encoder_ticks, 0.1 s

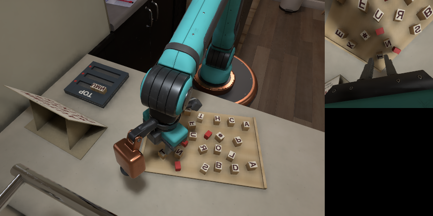R joints 17 16 92 0 72 22, 775 -219 847, 0 -1 -100, 62 78 -1, 30. Camera 1045 -190 1363, -61 -8 -79, -15 99 2
2241,2230,3093,2045,2866,2294,30

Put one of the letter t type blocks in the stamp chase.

2240,2233,3092,2048,2862,2287,30
